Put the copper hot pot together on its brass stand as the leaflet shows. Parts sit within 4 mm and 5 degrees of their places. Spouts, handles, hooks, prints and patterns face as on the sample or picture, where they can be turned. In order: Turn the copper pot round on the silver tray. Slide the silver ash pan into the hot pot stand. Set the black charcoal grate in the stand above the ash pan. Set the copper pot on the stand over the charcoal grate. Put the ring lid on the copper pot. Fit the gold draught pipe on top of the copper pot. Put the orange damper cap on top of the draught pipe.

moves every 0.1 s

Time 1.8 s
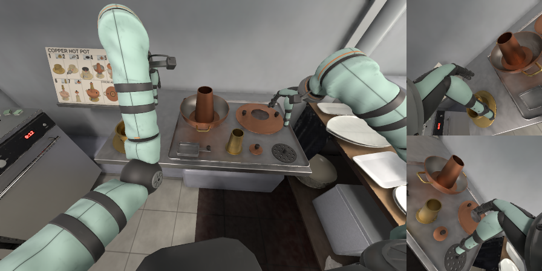C548 R563576343500600500485500599081t513490603i518589604m503590605e621563280 L464562351500600500515500401081t513510603i518411604m503411605e465579288 E491542

R499498499 L499498498
B503503500
B511511499
L497500500 B521520499
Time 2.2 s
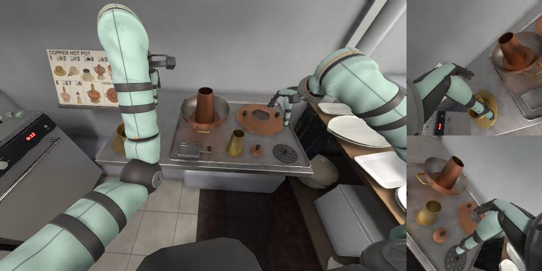C547 R562576344499600500485500599081t513490603i518589604m503590605e620563282 L464562351499600500515500401081t513510603i518411604m503411605e464579289 E491542

B530529498
B537536498
R495499502 B541540498
B542540498
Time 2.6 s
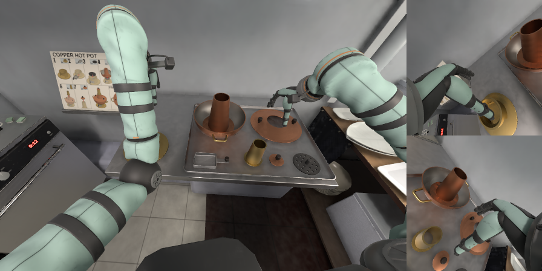C548 R563576344500600500485500599081t513490603i518589604m503590605e624563279 L464563351500600499515499401081t513510603i518411604m503411605e468579286 E491542

B539537498
B533532498
B525525499
B516516499
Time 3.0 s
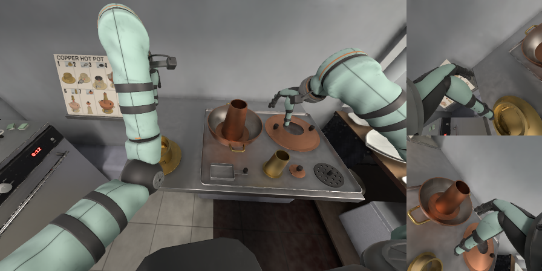C548 R564576342500600500485500599081t513490603i518589604m503590605e624562278 L465563350500600499515499401081t513510603i518411604m503411605e469579286 E491542

hold
hold
hold
hold
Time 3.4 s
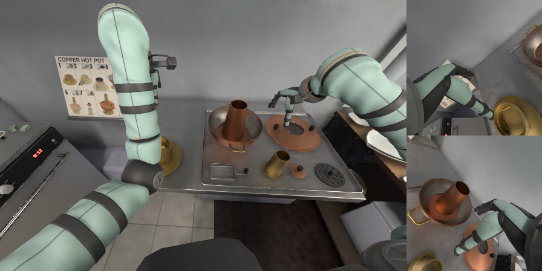C548 R563576343500600500485500599081t513490603i518589604m503590605e621563280 L465562350499600500515500401081t513510603i518411604m503411605e465579289 E491542

hold
hold
hold
hold
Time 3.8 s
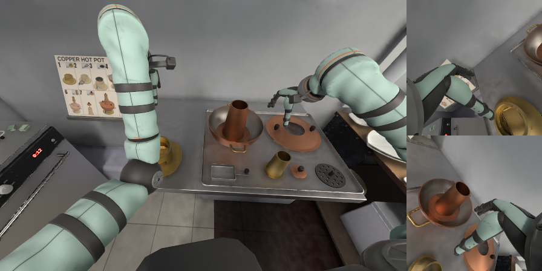C548 R563576343500600500485500599081t513490603i518589604m503590605e622563280 L464563351500600499515500401081t513510603i518411604m503411605e466579288 E491542

hold
hold
hold
hold
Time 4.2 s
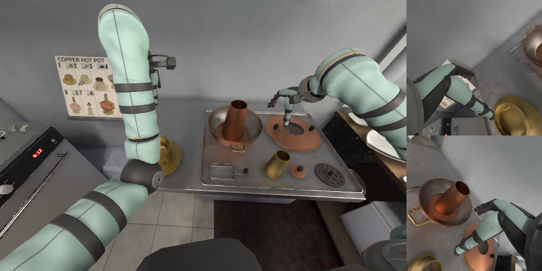C548 R563576343500600500485500599081t513490603i518589604m503590605e621563280 L464562351500600500515500401081t513510603i518411604m503411605e465579288 E491542

Li501500500m501500500
Li502500500
Lm502500500
hold
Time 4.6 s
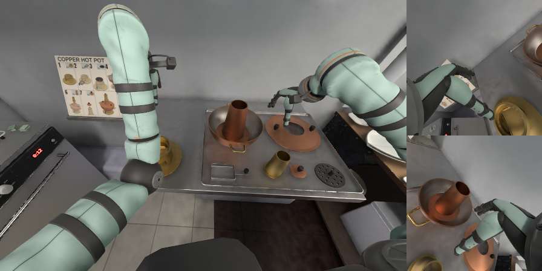C548 R563576343500600500485500599081t513490603i518589604m503590605e621563280 L464563351500600500515500401081t513510603i520411604m505411605e466579288 E491542

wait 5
Ri501500500m501500500
Ri502500500
Rm502500500
hold
hold
hold
hold
E502499
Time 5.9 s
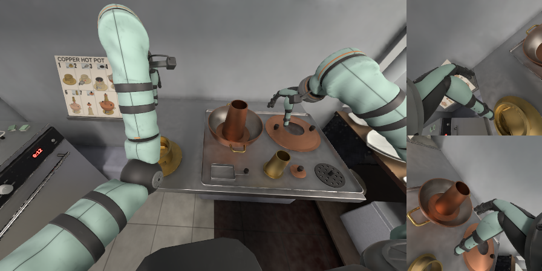C548 R563576343500600500485500599081t513490603i520589604m505590605e621563280 L464563351500600500515500401081t513510603i520411604m506411605e466579288 E491542

E515491
E531482
E538478
E529483
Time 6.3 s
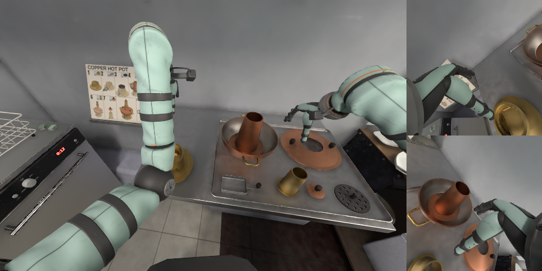C544 R577577334500600500497500600081t513490603i520589604m505590605e627564265 L479564353500600500503500400081t513510603i520411604m506411605e473581291 E498538

hold
hold
hold
hold
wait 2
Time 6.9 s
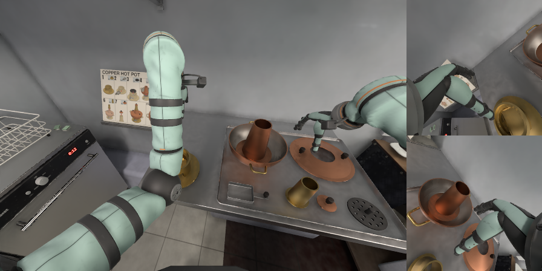C543 R580578331500600500500500600081t513490603i520589604m505590605e628565260 L484564354500600500500500400081t513510603i520411604m506411605e475581292 E500537

R494500507 Lt500497501i500505501m500503500
R490501516500499500500 Lt500496501m500505500
R484503527 Lt500496501m500505500
R479505535500498500500 Lt500495501i500504500
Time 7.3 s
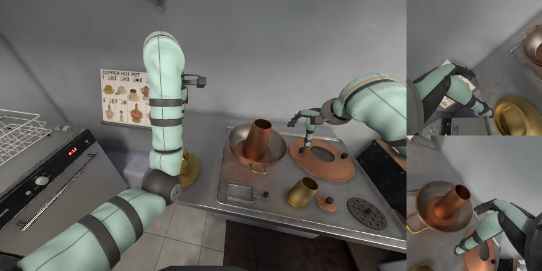C543 R577579339500600499499501600081t513490603i520589604m505590605e624567268 L484564354500600500500500400079t513507604i520416605m505415605e475581292 E500537

R477505538e471516537 Lt500486502i500507501m500507500
R476505539501498500500 Lt500499500i501500500m500501500
R475505539
R476503536502498499500
